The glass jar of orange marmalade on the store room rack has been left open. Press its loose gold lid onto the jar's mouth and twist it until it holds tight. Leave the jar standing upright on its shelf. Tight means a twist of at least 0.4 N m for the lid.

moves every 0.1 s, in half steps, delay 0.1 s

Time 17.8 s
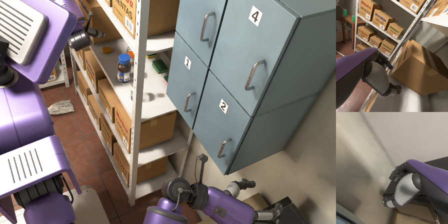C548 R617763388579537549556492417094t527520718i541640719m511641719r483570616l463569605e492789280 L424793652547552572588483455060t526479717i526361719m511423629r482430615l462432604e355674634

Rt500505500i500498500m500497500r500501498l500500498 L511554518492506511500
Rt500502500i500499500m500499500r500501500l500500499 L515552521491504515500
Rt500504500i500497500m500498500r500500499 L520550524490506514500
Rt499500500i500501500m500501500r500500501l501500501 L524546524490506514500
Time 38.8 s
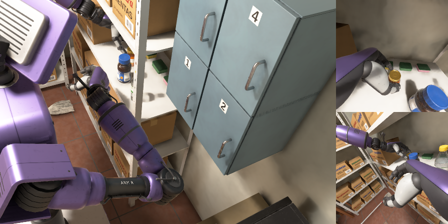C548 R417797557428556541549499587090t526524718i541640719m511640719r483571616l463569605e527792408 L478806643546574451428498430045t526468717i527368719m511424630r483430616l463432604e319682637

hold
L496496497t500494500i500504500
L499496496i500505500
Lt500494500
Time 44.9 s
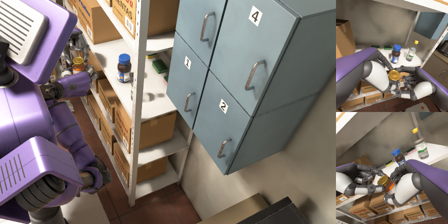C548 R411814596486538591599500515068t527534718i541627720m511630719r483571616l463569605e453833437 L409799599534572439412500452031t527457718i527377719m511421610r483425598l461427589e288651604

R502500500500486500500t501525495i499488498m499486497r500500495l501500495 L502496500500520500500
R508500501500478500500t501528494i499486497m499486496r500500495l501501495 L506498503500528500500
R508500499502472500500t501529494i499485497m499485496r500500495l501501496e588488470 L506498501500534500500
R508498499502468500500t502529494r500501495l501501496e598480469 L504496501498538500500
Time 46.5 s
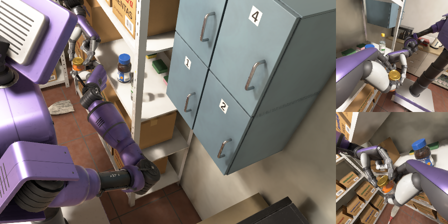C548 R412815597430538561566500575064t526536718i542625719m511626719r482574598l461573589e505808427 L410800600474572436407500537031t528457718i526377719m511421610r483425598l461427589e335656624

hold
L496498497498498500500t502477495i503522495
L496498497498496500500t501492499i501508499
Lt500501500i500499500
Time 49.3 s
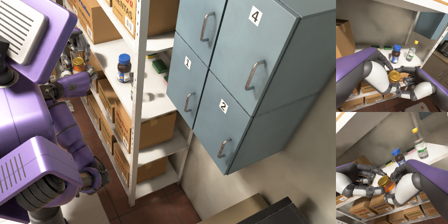C548 R410814596486538592599500515063t526536717i541625719m510627719r482575598l461573589e451834437 L409799599533572439412500452045t526468718i526369720m511424630r483430616l463432604e290650605

hold
L496502497t500496500i500503500
L497504495t500493500i500506500
Lt500493500
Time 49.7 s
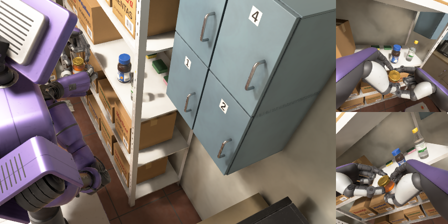C548 R410814596486538592599500515063t526536717i541625719m510627719r482575598l461573589e451834437 L409800599533572439412500453041t526464718i526371720m511424630r483430616l463432604e290651605

Lt500494500i500506500
Lt500494500i500506500
Lt500494500i500506500
Lt500494499i500506499r500500499
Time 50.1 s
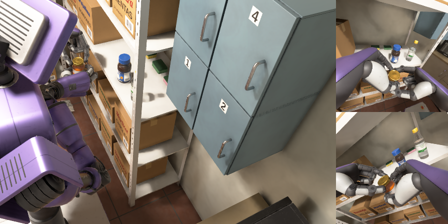C548 R410814596486538592599500515063t526536717i541625719m510627719r482575598l461573589e451834437 L409800599533572439412500452033t526459718i526376720m511424630r483430616l463432604e290651605

Lt501483496i502516496m500500495r500499496l500499497
Lt502473493i503527493m500501494r500500495l501499495
L496498497500502500500t503469492i504529492m500501494r500500495
R500498498500494500500 L498498500500510500500i503529492m500500494r500500495l501499496
R502498498500484500500 L500498500500518500500m500500494r500500495l501499496
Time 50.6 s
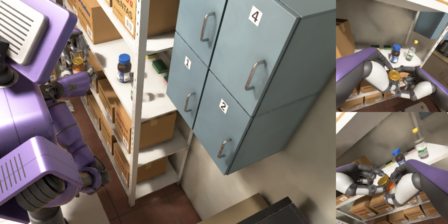C548 R410814596486538591599500515063t527536717i541625719m510626719r482575598l461573589e452834436 L409800599532572438411500454030t526457718i527378719m511425624r483430611l463431599e292650606

R508500499500476500500 L506500501500528500500m500500495r500499495l501499496
R510498500500472500500t502530493m500486496e590488470 L506500501500534500500m500500495r499499495l500499496
R508498501502470500500e600480474 L506498501500538500500m500500495r499499495l500499496
R508496501502468500500e617462481 L504498501500536500500t501470493i505529493m500500495r499499495l500499496
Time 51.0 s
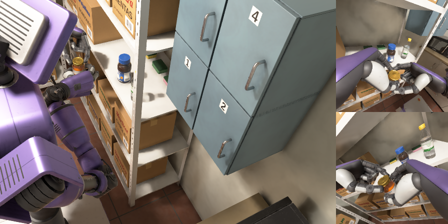C548 R410814596470538588595500532063t526536717i541625719m511626719r482575598l461573589e466832432 L409800599518572433403500475030t527457718i525378719m511424616r483429604l463429594e307650613

R508498499500468500500e628444486 L504498499500536500500m500499496r500499496l500499496
R510496500500468500500e618440487 L506496499500534498500
R508498501500468500500e602446482 L506498499500534498500m500498498r500498498l500499498
R506498501500468500500e592446483 L506498499500534498500
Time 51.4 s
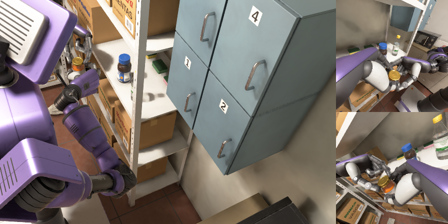C548 R411814596451538579585500553063t526536717i541625719m511627719r482575598l461573589e487822429 L409800599498572431400500503031t527457718i526378719m511423611r483428600l462428590e322652619

R508496501500470500500 L507496497500534498500t501470492m500498498r499497499
R508496501500470500500 L509496497500534498500
R506498501498474500500 L507496497500528498500r499498499
R504496501500480500500e548458494 L503496496498522498500
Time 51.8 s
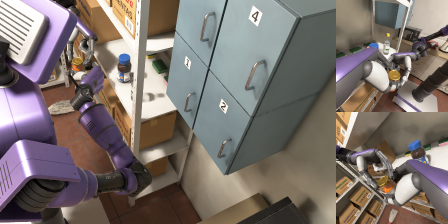C548 R411815596435538566571500570063t526536717i541625719m511627719r482575598l461573589e502811428 L410800599479572434405499530032t527457718i526378719m511421609r482426599l462427589e335655623

R502496498500490500500 L498496498
hold
L496496497501498496500
hold
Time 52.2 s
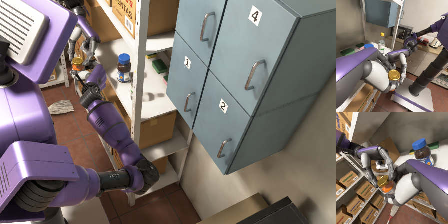C548 R411814596431538561566500575063t526536717i541625719m511626719r482575598l461573589e504809427 L410800599474572435407500537031t527457718i526377719m511421609r482425598l461427589e337656624

hold
L498498500500500500500
hold
R498498498
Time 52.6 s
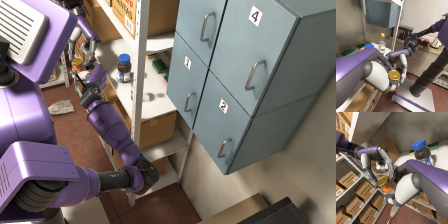C548 R411814596431538562567500575063t526536717i541625719m511626719r482575598l461573589e504809427 L410800599474572435407500537031t527457718i526377719m511421609r482425598l461427589e337656624

hold
hold
L496496497500498498500t500485497i502515497
L496496499500494498500t501500500i500501500l500500501
Lt500502500i500499500l500500501
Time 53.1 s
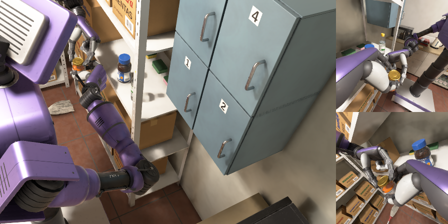C548 R412814596431538562567500575063t526536717i541625719m511626719r482575598l461573589e504809427 L410800599476572435406500535033t527457718i526376720m511421609r482425598l461427589e335656623

L494498499t500503500i500498500l501500500
Lt500504500i500497500l501500500
L496498497500498500500t500508500i501493500m500501505r500501503l501501503
R495498495500510500500 L494496499500490500500i500493499m500501510r500503507l500500506
